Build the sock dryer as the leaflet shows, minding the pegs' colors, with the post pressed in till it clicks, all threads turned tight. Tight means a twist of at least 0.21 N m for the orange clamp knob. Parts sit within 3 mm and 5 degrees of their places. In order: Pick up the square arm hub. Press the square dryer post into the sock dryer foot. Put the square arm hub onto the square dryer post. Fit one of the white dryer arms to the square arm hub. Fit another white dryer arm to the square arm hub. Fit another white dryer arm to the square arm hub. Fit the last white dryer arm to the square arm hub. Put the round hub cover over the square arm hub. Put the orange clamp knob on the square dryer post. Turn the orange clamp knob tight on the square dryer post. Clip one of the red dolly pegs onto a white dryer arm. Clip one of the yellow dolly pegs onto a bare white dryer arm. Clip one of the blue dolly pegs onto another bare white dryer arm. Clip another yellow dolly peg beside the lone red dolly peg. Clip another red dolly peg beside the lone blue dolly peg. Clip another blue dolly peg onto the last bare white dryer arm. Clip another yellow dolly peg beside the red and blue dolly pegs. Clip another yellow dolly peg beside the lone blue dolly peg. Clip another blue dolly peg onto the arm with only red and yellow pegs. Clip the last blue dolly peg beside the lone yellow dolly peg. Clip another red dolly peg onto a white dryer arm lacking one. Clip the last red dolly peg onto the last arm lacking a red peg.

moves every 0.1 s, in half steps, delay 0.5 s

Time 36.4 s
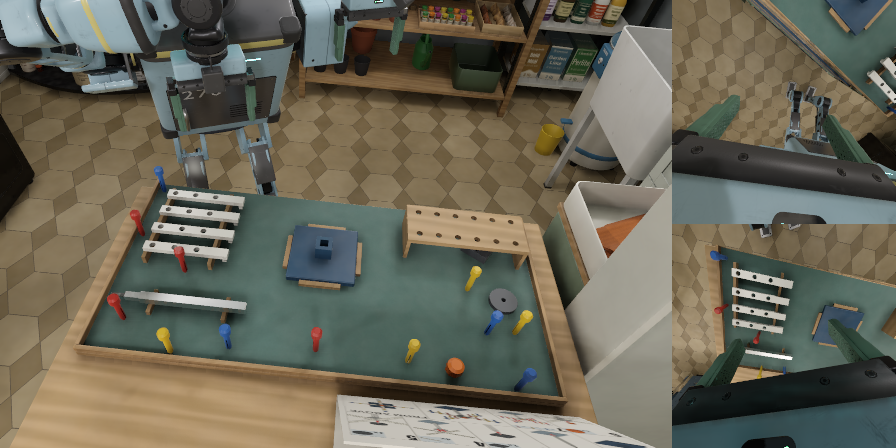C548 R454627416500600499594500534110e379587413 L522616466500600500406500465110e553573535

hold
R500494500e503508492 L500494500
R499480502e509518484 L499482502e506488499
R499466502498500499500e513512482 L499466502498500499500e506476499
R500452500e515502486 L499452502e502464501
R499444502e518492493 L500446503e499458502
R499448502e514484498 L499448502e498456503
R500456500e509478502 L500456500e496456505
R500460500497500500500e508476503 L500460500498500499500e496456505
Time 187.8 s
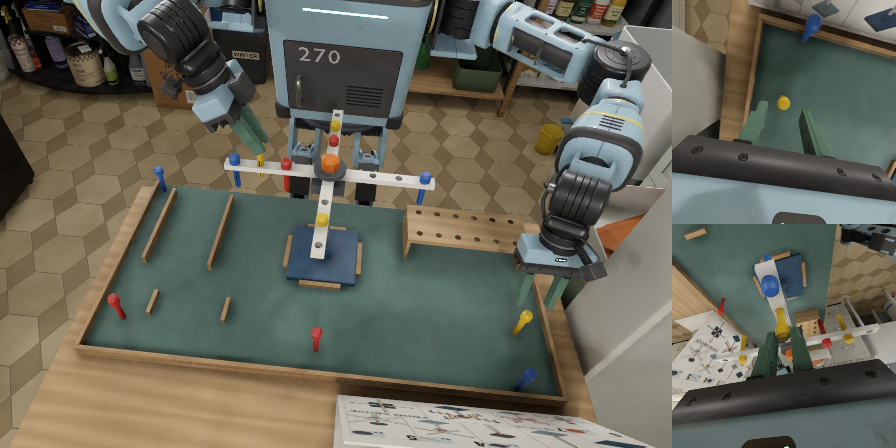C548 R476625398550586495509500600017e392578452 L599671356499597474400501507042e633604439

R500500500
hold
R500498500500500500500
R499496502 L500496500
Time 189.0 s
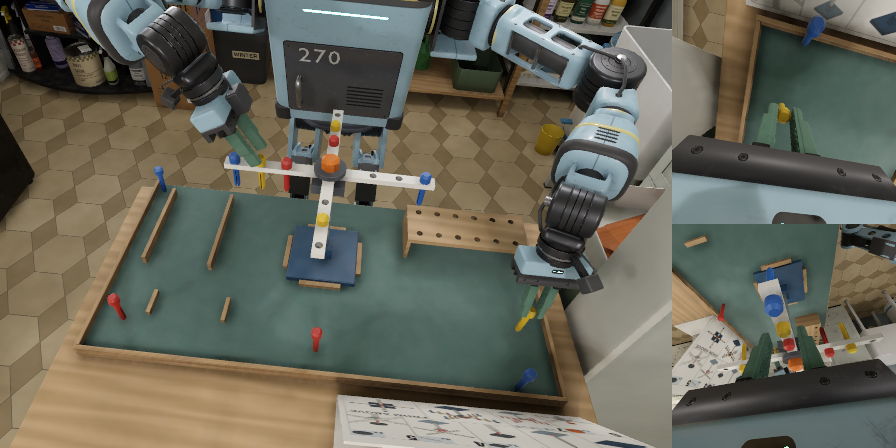C548 R474627398550587496508500600033e390580453 L599672354499596474400501507018e631605438

R416566555494432511500e474526528 L422414547
R415566553494434511500e474524531 L414424551
R415566553493434510500 L412434554
R414564551491432508500 L406434555502502501500
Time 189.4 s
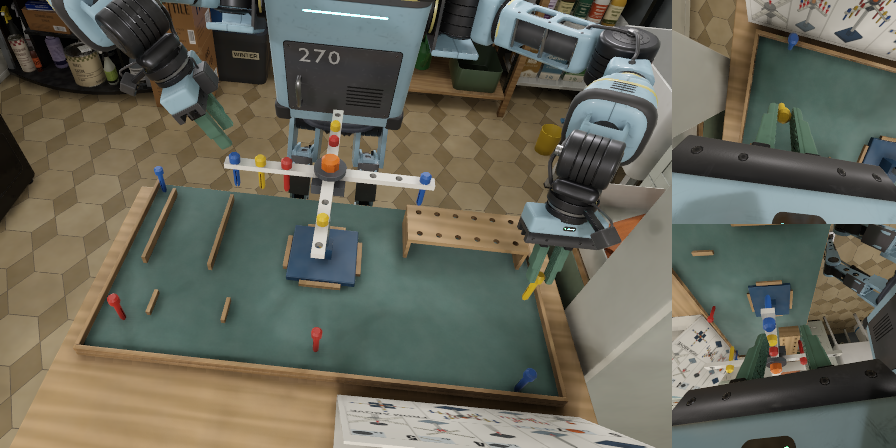C548 R459625405545589508482500598042e384582459 L593648357499596473400501506018e632595439

R414570551492432507500 L405440556
R416570549491434506500 L405442556
R420572547489436504500 L404446558500500500500e450452483
R430570543490444503500 L404454558e445454484
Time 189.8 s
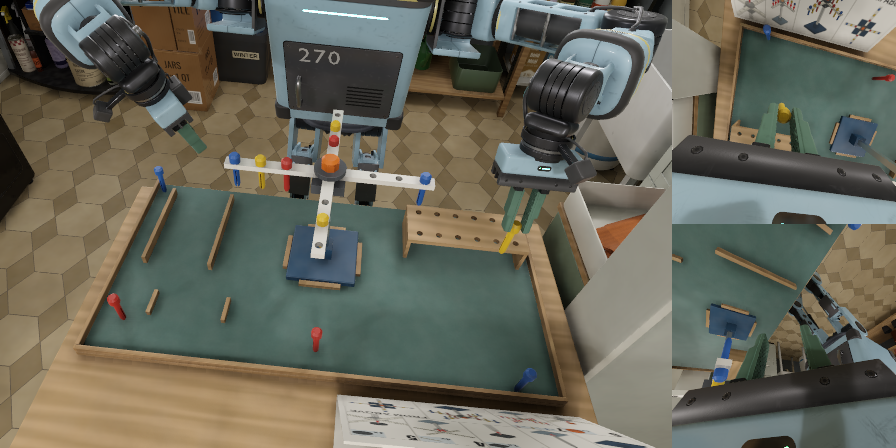C548 R441639417529592524437500578042e378589465 L577629367499596473400501506018e629586438

R453560532494460501500 L415474553e451466486
R476544519497478500500 L432498541
R491524508 L459522524
L483534510
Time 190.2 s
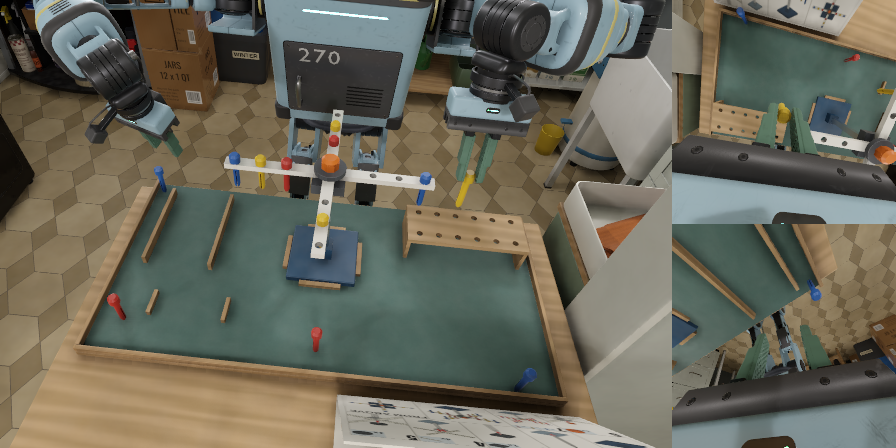C548 R422654428511595528407499538042e372596475 L556616379499596474400500507018e621578434

L496526502
L500510500
R500500500
hold
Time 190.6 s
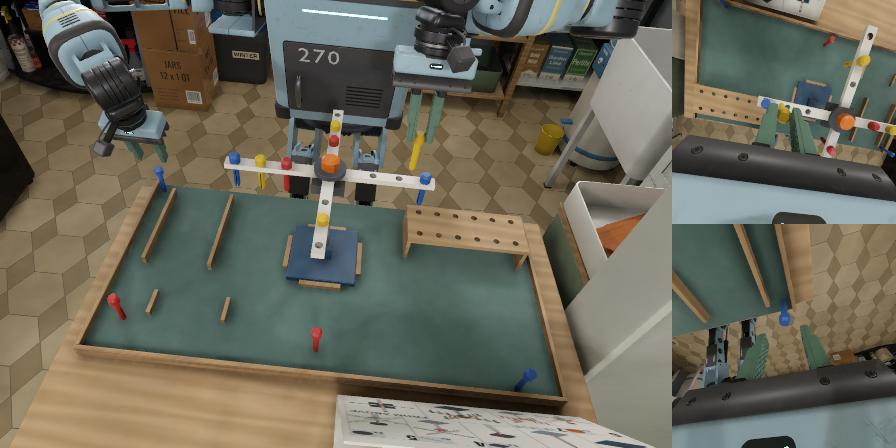C548 R411667435501597526400499507042e369601484 L538609391499596473400501507018e610570431

L500502500
L500512500
L500522500
L501532498
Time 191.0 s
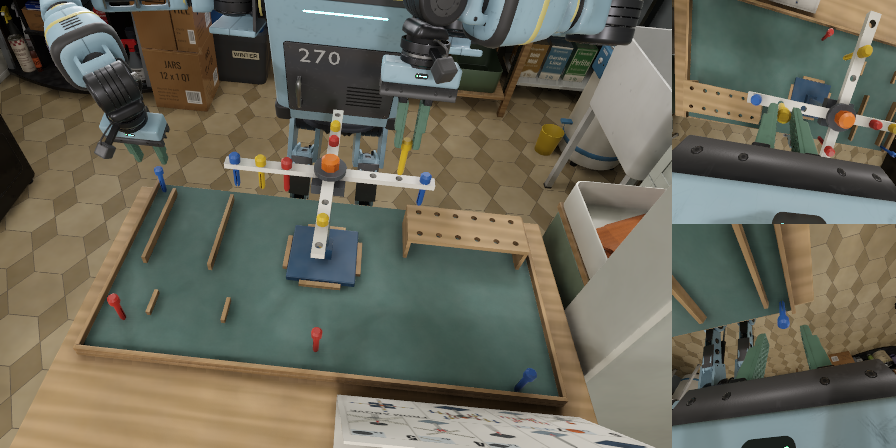C548 R411667435501597526400499507042e368601485 L536614392499596474400500507018e609572430

R500502500 L500538500
R499514504 L500550500
R500528507 L500566500
R501532508 L498568499e503524492
R502530507 L498558499
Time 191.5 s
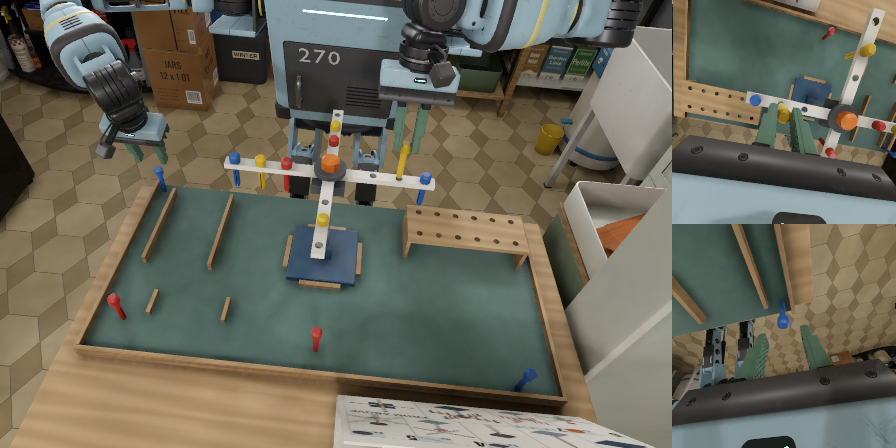C548 R411668435501597526400499507042e368601485 L535617392499596473400501507018e609573429

R500528507 L499536502
R501524506e500498500
R500516503 L497506500
R500508500498500499467 L498502499500500500516
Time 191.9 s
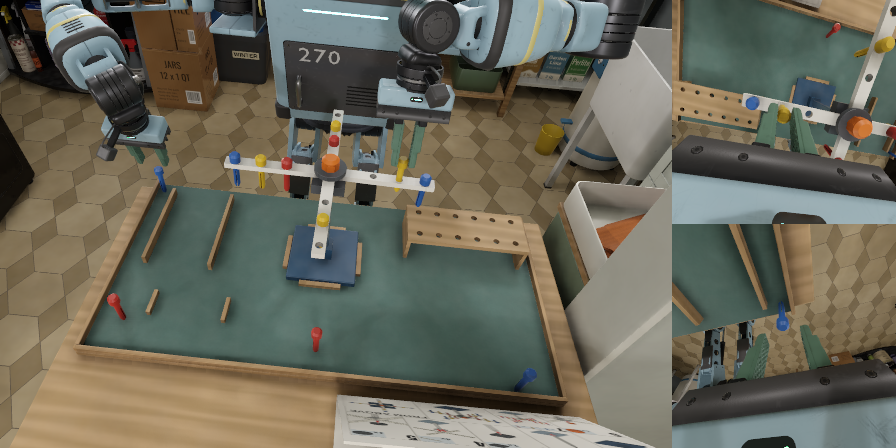C548 R411671436501597526400499507042e368602485 L536626392499596473400501507018e611578428

L499500502
hold
L497500500
hold
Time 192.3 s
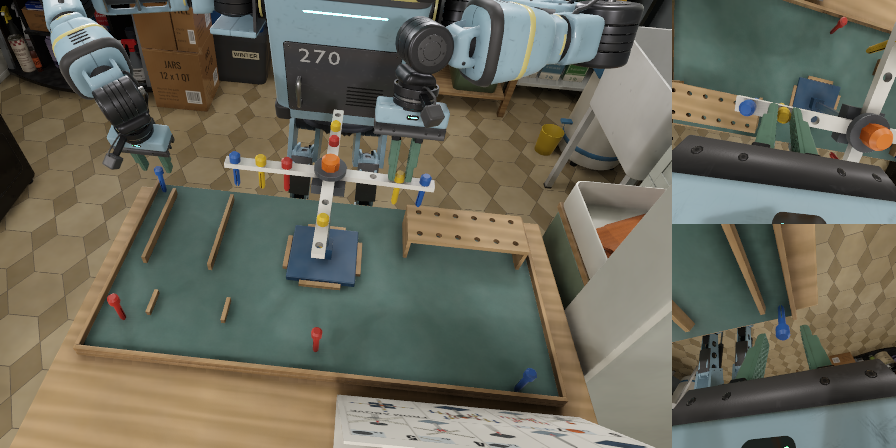C548 R411677438501597526400499507042e368603485 L536632392499596473400500507018e611580428

hold
R500496500 L500496500
R500478500 L501478506
R503452500 L502456511
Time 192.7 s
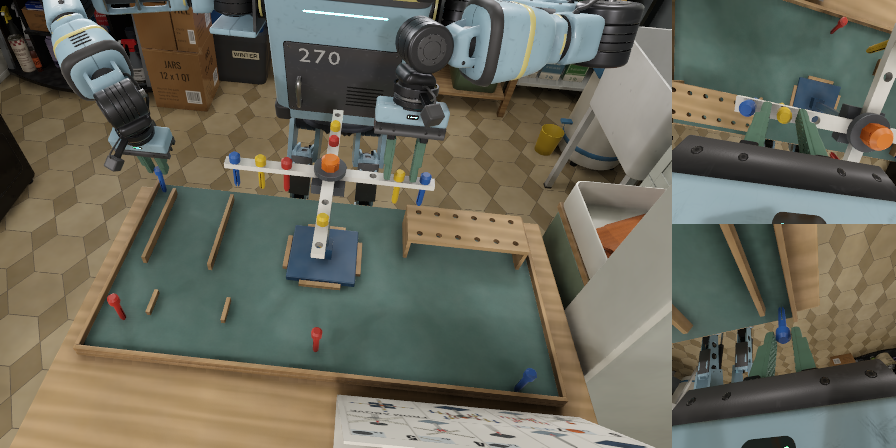C548 R411678438502597525400500507018e368603485 L536632392499596473400500507033e611579428

R514422501 L510444507
R532404501 L522450497498498499509
R556404499 L538482473496496499500
R578412499e519458452 L551518448494492501500
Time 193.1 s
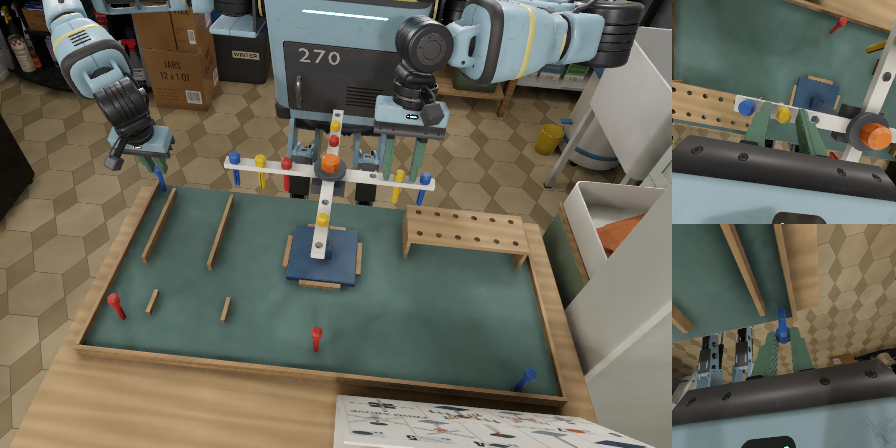C548 R411677438502597525400500507017e368603485 L536631392499596473400500507034e611579428

R596426499 L564544428492490501500
R606436499 L571556419490490500500
R608446499 L574566418490490500500
R608446499 L573562417490490500500
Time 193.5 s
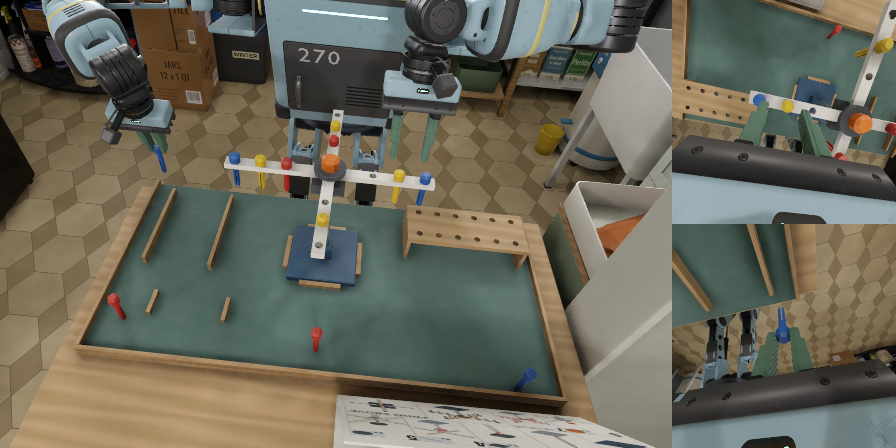C548 R416659438502597525400500507017e368600486 L539620393499596471400501506043e612575430

R610446500e562446424 L574562418490490500500
R610446500 L573560417488490499500e516530505
R610446500 L574562418488490499500
R610446497 L571556419488490499500
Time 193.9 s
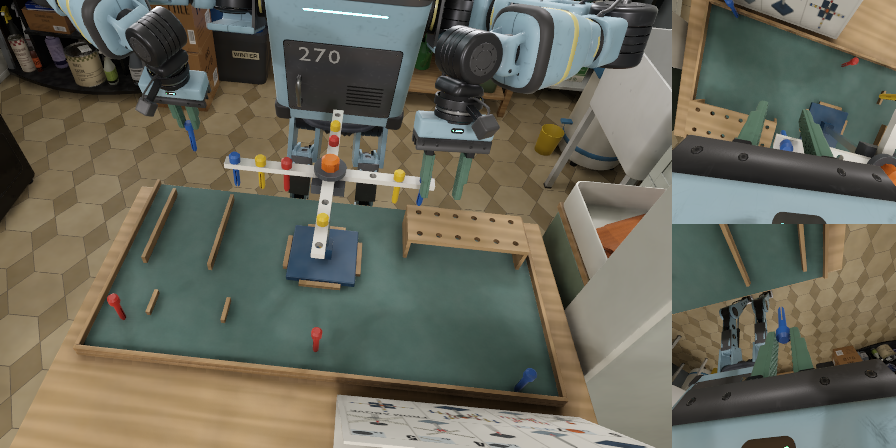C548 R437644438501597525400499507017e374591473 L553631377501594466400501499043e619581432

R608452499 L570568420490490500500
R611448499 L568566416490492500500
R613450500 L566564419491492498500
R610454500 L557560428491492498500
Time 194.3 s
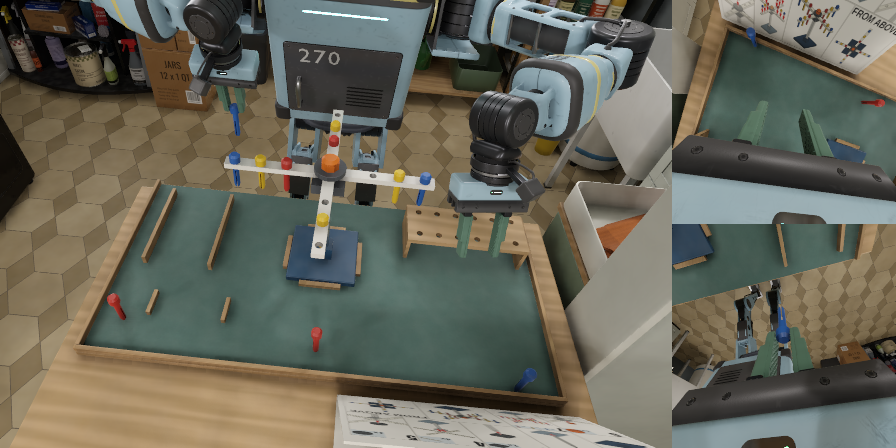C548 R461632438501597525400499507017e387580456 L569644359504591459400501491043e624590433

R600462500 L539550444493494500500
R587474501e584472485 L522538464496498499500
R558494499 L506520482
R530508500
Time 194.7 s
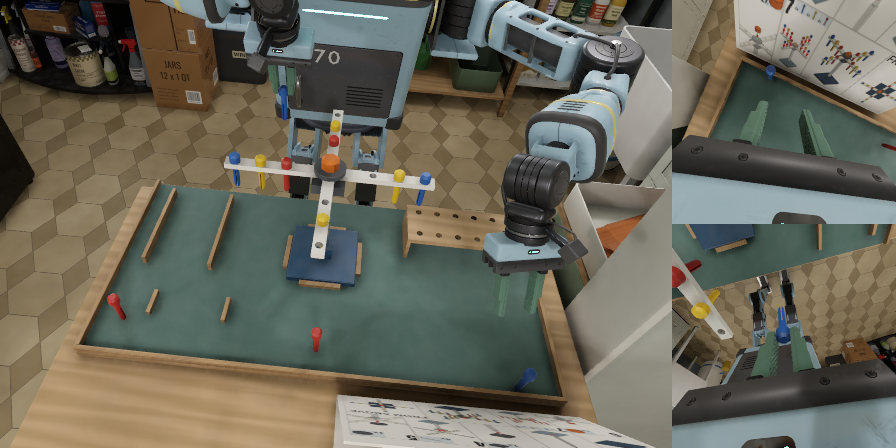C548 R485620437502597525400500507017e407570444 L585658342508589454401501485043e623598431

R510510500
hold
hold
hold
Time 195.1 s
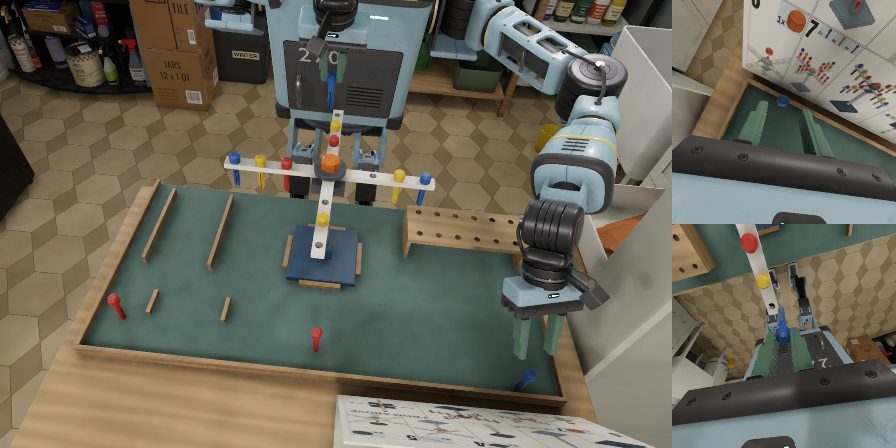C548 R506613437502597525400500507017e428563438 L593668331510587451402501481043e618605428

R498512499500500503500
R498524499
R501534498
R500540500 L501502498
R500552500 L502512491
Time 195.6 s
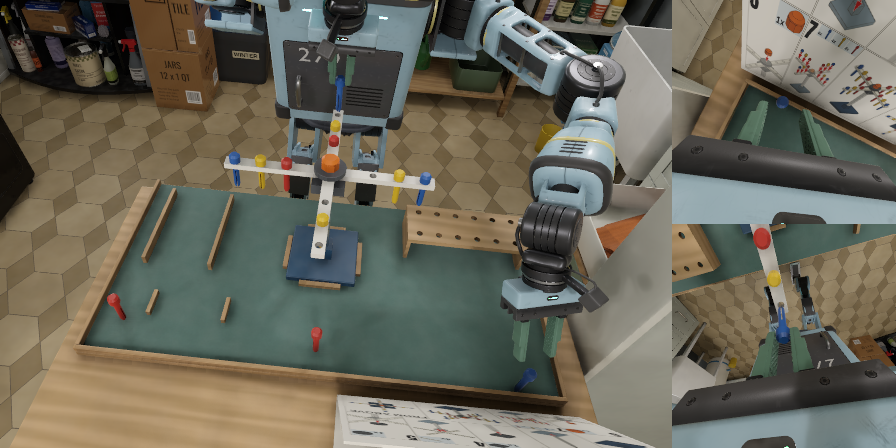C548 R508615437502597525400500507017e431563437 L592668331510587451402501481043e618605427

R498566499 L502526484
R498566499 L503530482498498499500
R498556499 L505526484
R497536500 L502524484
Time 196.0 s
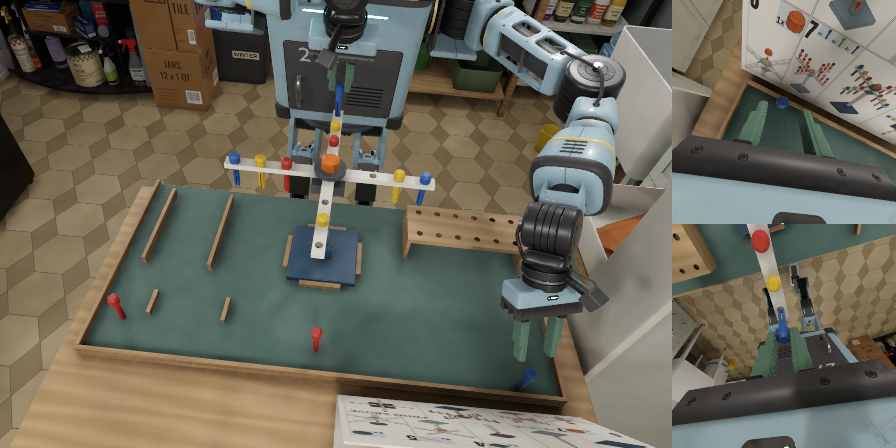C548 R508619437501597525400499507017e432564436 L592668331510587451402501481043e618605427

L502522487
R498504499 L502516491
R498498499500500503516 L500508493500500500467
hold
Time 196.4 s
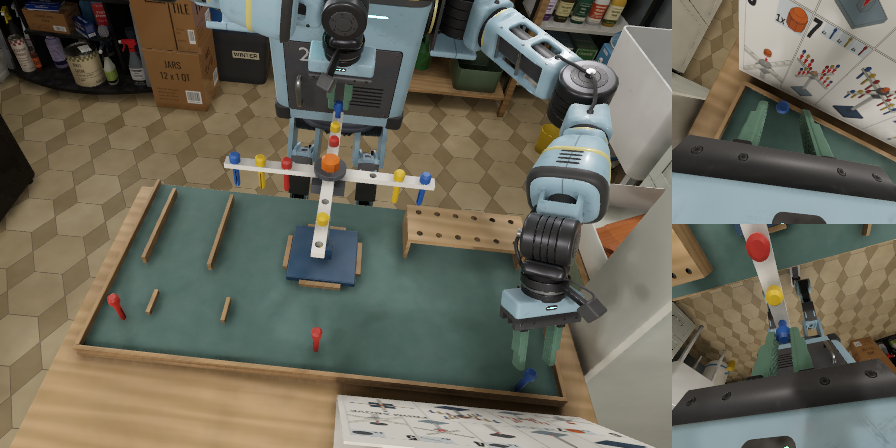C548 R508629437501597525400499507017e432569433 L593672329511586451402501481043e615608426

R500500500500500500500
hold
hold
hold
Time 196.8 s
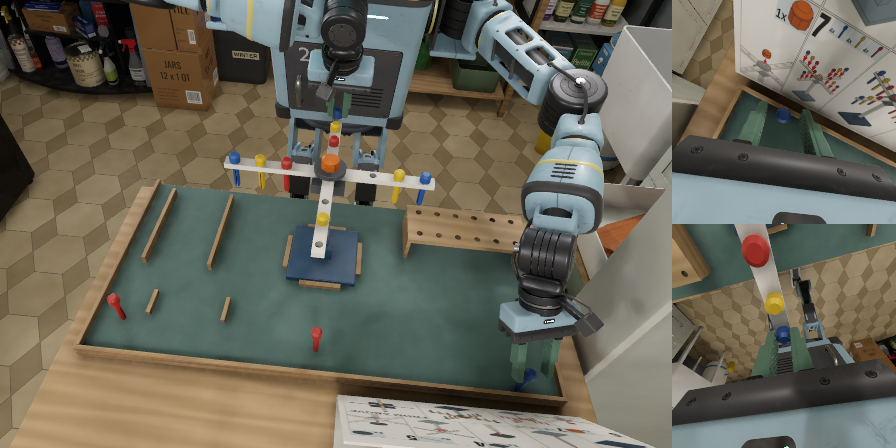C548 R508632437501597525400499507017e432571433 L594677326511586450402501480043e611611424

R498496499 L502498501
R499476494 L500478500
R496456485500498500500 L497452500
R480446470500486500500 L486422505
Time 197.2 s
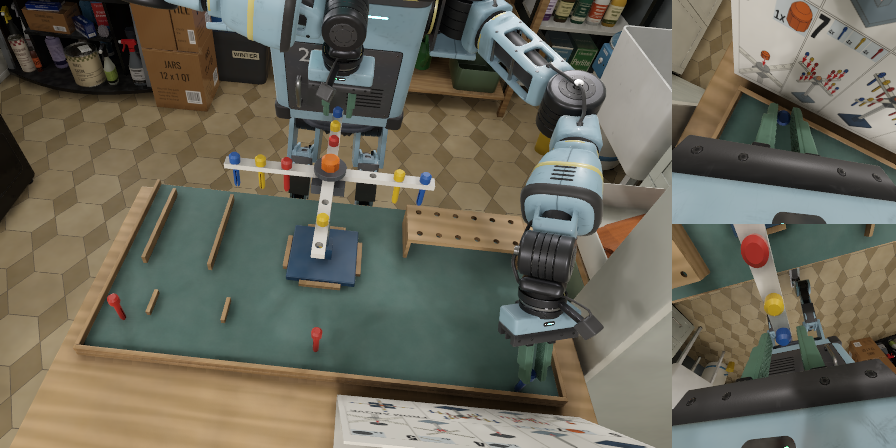C548 R508632437501597525400499507033e432570433 L594677325511586450402501481017e611611424

R457448458500470500509 L473406510
R432456441500452500500 L449402514
R414466428500438500500 L429412521e490448497
R406470422500432500500e468502509 L411426525e481452496
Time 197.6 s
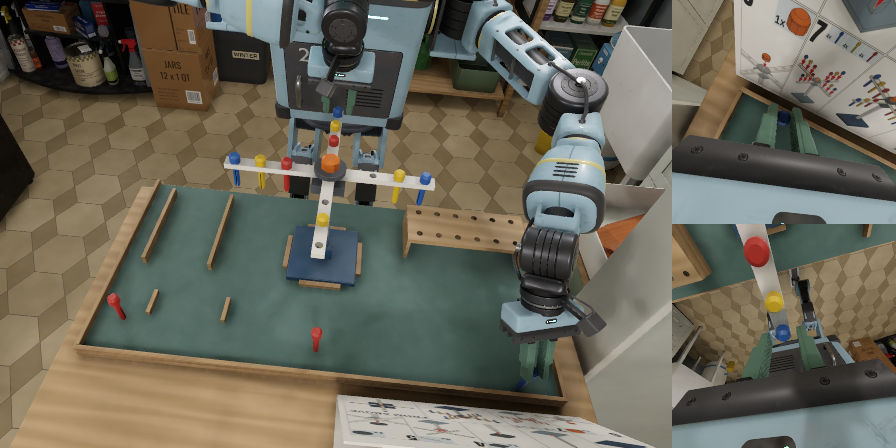C548 R508629436501597525400499507033e432570433 L594674325511586450402501480017e611610424

R405474423500432500500e473474522 L401438528e470460490
R403480422500430500500e479456532 L399444531
R405490421499430502500e483460530 L400444530
R406506419499430502500e481472526 L397446530
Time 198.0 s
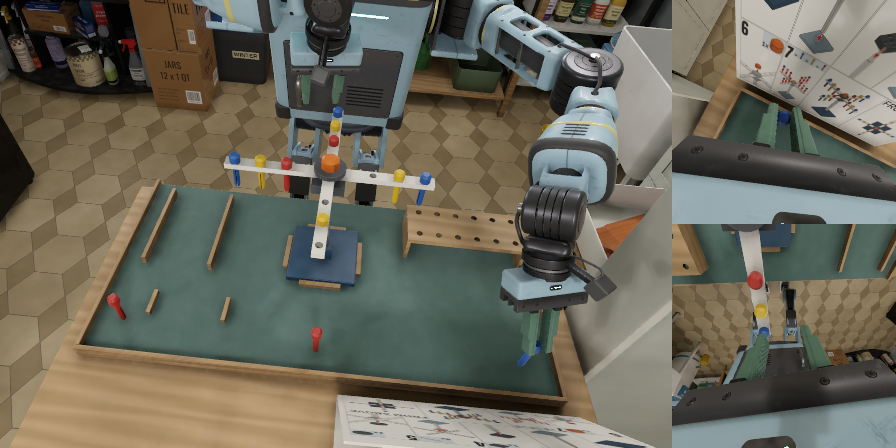C548 R497618425494597525402499480042e428569435 L586654328511586450402501480017e613601425

R407518417500430500500e474496515 L396444529
R407536420500432500500e466524502 L397450530
R409552421499434502500e464538495 L397448530
R417560425497436500500 L397446530
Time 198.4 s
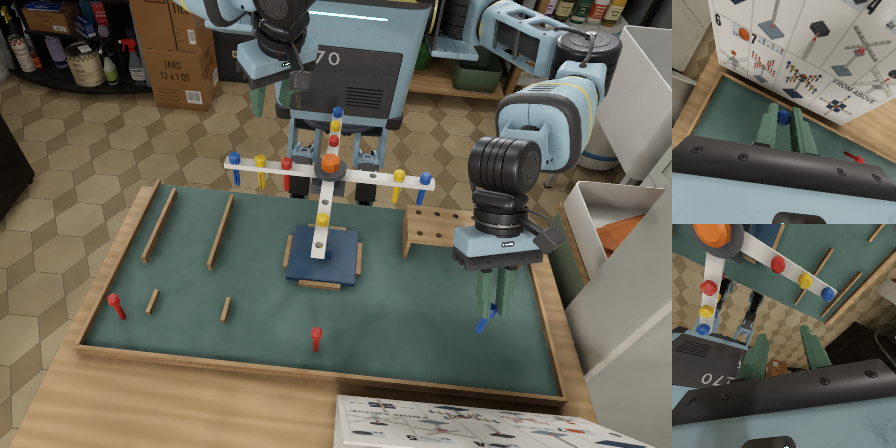C548 R476613409482597519425499434042e422565439 L564640334511586450402501480017e607591423

R426564432498442499500 L397446530
R439564444500452500500 L396452532
R452554457499462502500 L394452531
R467540468497474500500 L405462526
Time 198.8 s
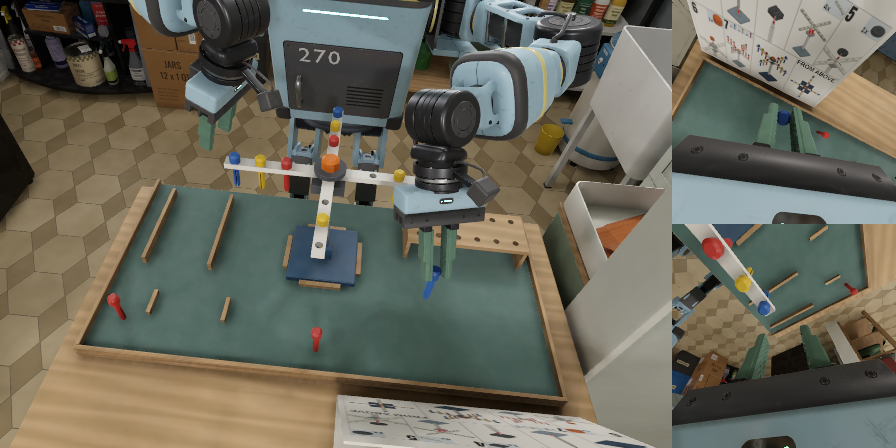C548 R456618391475596508467500406042e416564442 L542628341511586450402501480017e595584420

R472536474498478499500 L422474524
R465548466500472500500 L447492518
R451564456500462500500 L471508508
R442578447500456500500 L490512500
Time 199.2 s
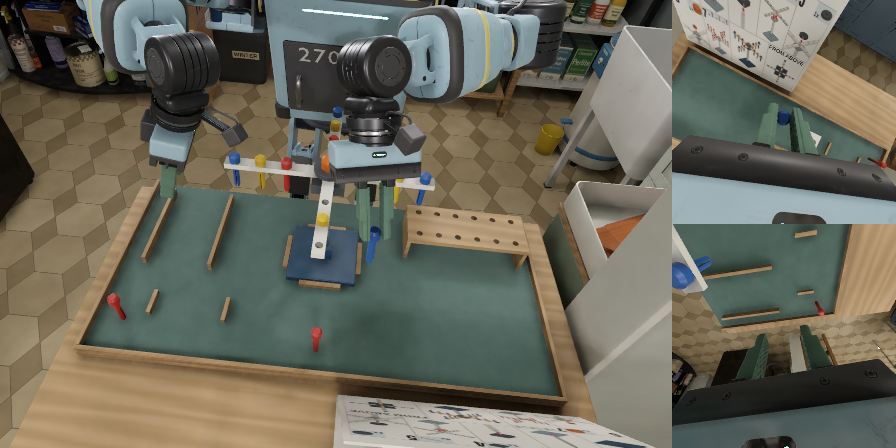C548 R440631378473596498506500400042e409574441 L519617348511586450402501480017e578578419

R438584443500452500500
R439584444499454502500 L500500500
R444578451497460500500
R462564464498472499500
